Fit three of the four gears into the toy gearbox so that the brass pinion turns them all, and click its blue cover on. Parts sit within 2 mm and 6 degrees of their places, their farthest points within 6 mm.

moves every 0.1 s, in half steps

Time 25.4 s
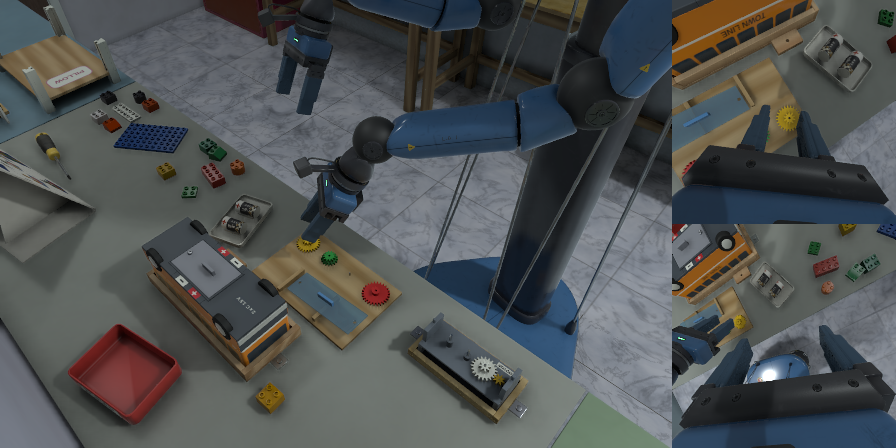C547 R471640463468590471454512588094e568605487 L477677413446584496493501600039e584601403

L479534522
L491530509
L498514502
hold
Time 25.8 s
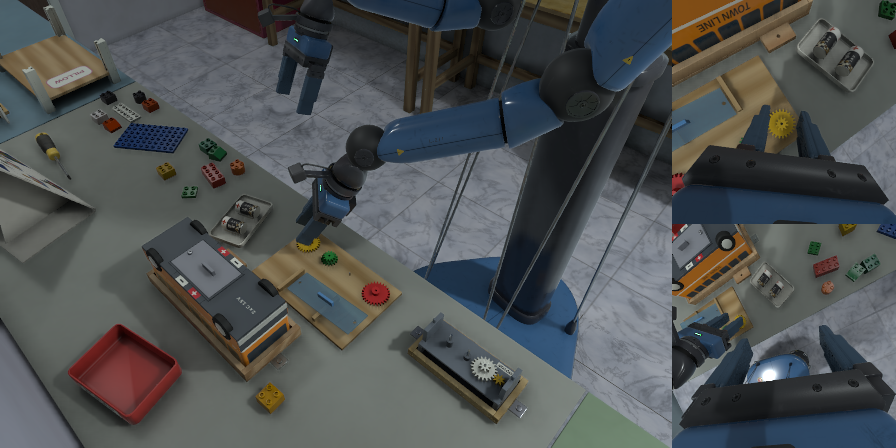C547 R471640463468590471454512588094e568605487 L475682415446584497494500600039e578598404

hold
hold
L502512500500502500497
L502522500500502500495
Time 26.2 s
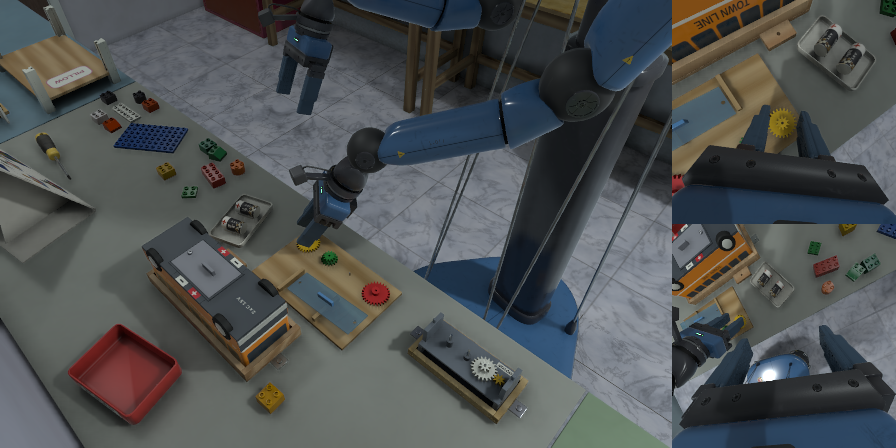C547 R471640463468590471454512588094e568605487 L475683414446584497495500600039e578598404

L500522500
L500518500
L502510500
L502504500
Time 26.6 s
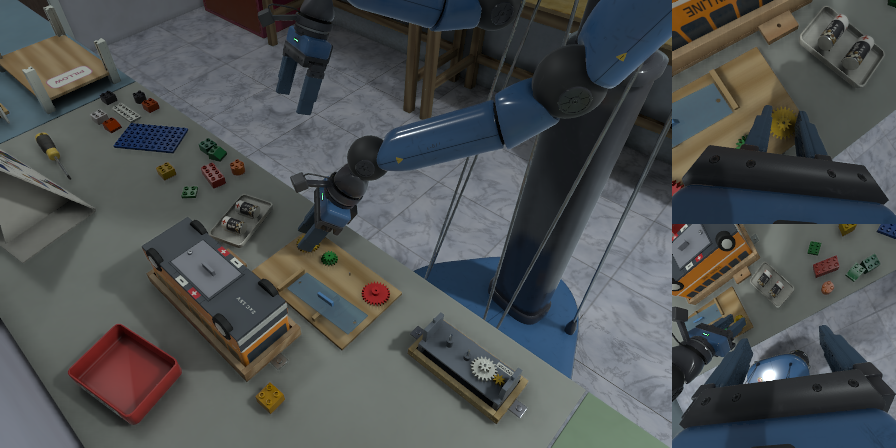C547 R471640463468590471454512588094e568605487 L475687414446584497495500600034e575597405

hold
L500498500500500500466
hold
hold
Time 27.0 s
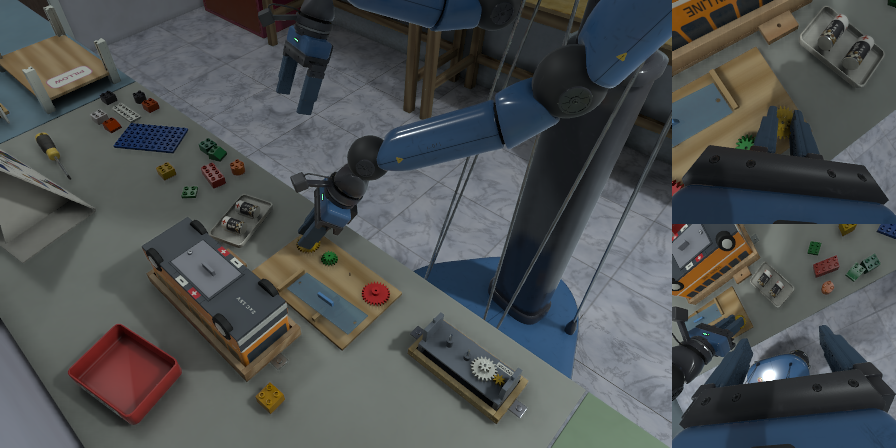C547 R471640463468590471454512588094e568605487 L475687414446584497495500600021e575597405

hold
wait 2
L505474495
L514448486500498500500
L536444462500490500500
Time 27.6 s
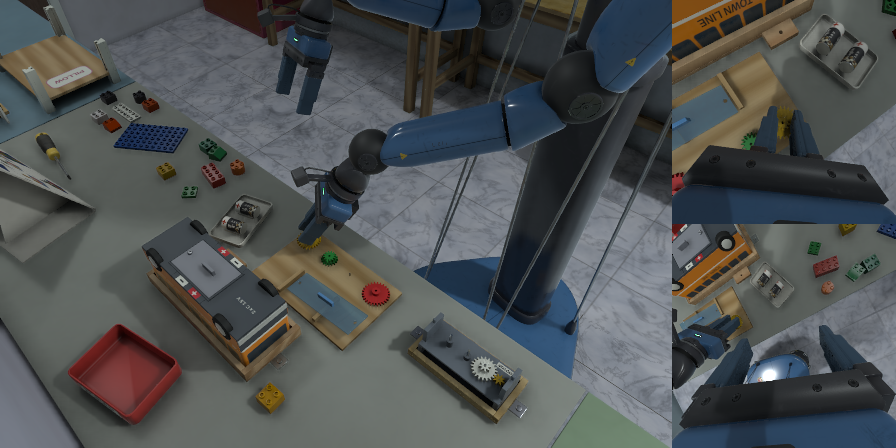C547 R471640463468590471454512588094e568605487 L476681413446584497495500600021e581599403

L559448440500480500500
L572454428500478500500
L573460424500478500500
L573464424500478500500
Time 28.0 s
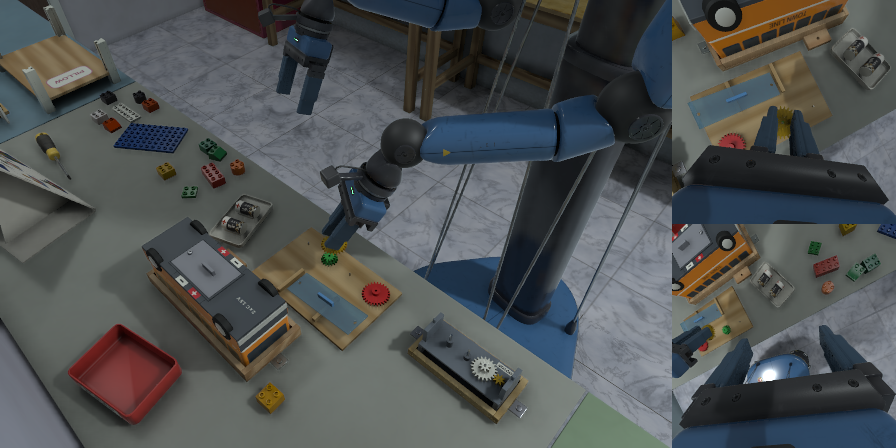C547 R471640463468590471454512588094e568605487 L491671398447584489480500598021e600605399

L573468424500478500500
L575474423498478500500
L577480421498476500500
L579486421500476500500
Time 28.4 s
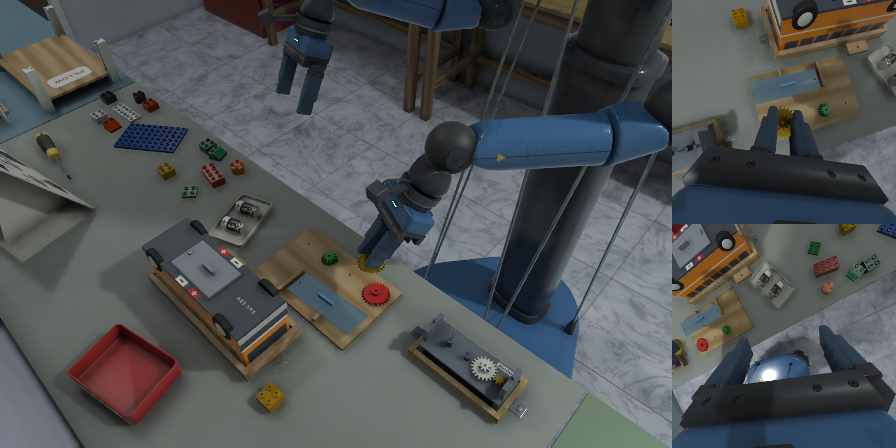C547 R471640463468590471454512588094e568605487 L507664381449584480464500593021e616606398

L581492420500478498500
L580500418498478498500
L578506419498476500500
L579510421500476500500
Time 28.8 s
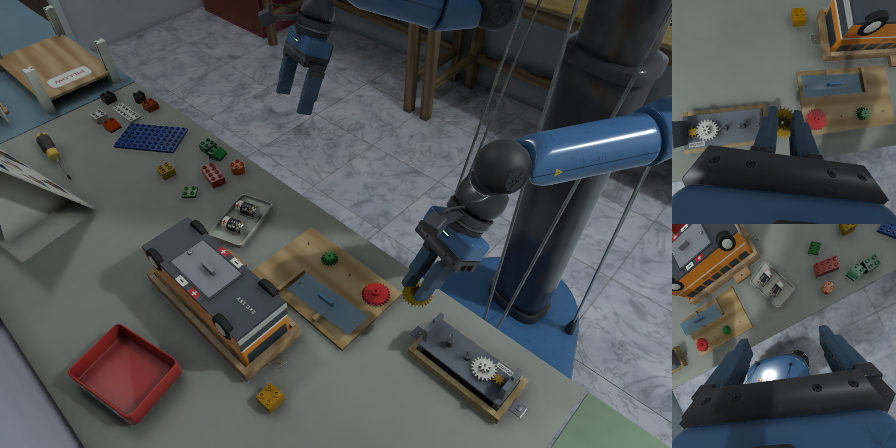C547 R471640463468590471454512588094e568605487 L524664364453584472449500586021e628605402

L577512423500476500500
L566518433498478500500
L556524445498482498500
L537532464
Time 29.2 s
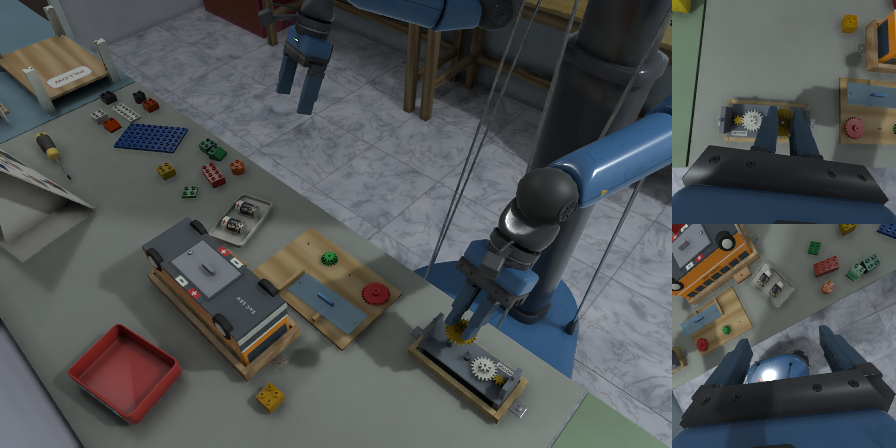C547 R471640463468590471454512588094e568605487 L539668349458584465436500577021e632604408

L518534483
L505522493
L502508498
hold
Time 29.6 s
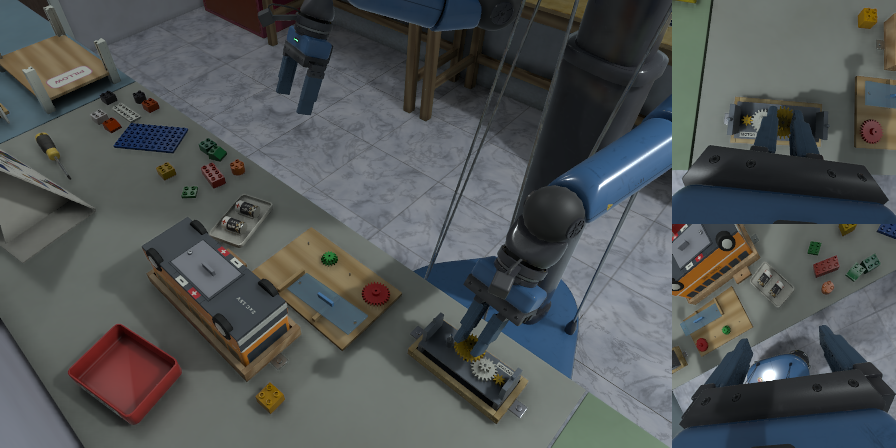C547 R471640463468590471454512588094e568605487 L541673347459584465435500576021e631604409

hold
hold
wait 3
L498502500
L498504500
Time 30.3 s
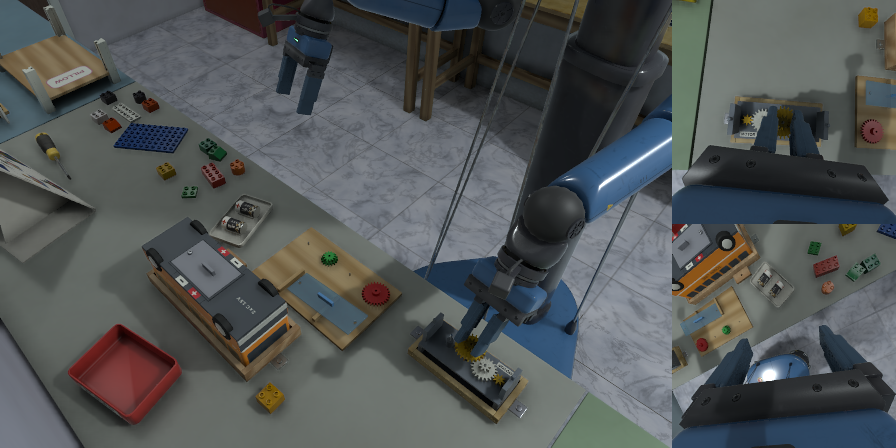C547 R471640463468590471454512588094e568605487 L541673347459584465435500576021e631604409

L500508500
L502510502
L502510502
L500510500
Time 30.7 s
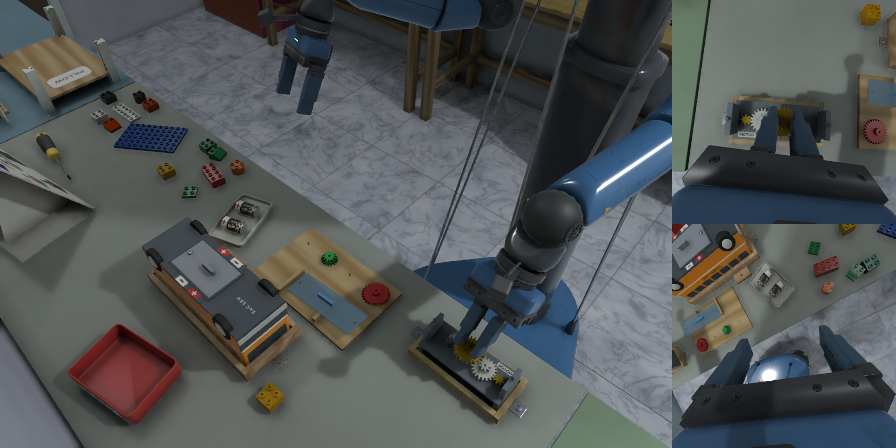C547 R471640463468590471454512588094e568605487 L541674347459584465435500576021e631604408

L500512500
L500512500
L500510500
L500508500
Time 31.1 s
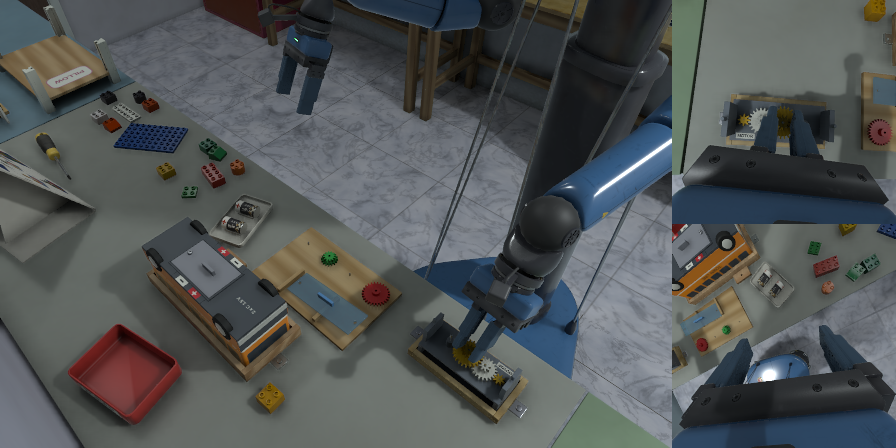C547 R471640463468590471454512588094e568605487 L541677347459584465435500576021e630604408

hold
hold
L500500500500498500510
L500500500500498500509
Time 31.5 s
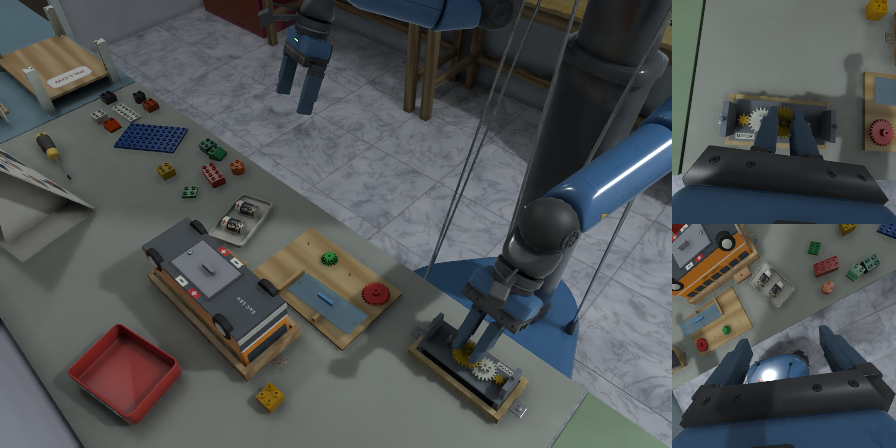C547 R471640463468590471454512588094e568605487 L541678347459584464435500576021e630604408

hold
hold
hold
hold
